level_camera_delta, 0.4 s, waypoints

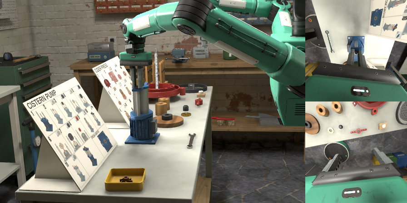R 250 200 2112, 0 100 0, 18 0 98, 110. L -69 290 1540, 0 100 0, -93 0 36, 12. Base. Camera 521, -1 23 97, 100 4 0

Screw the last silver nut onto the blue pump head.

R500500500 L499500499500536500488 B500500500
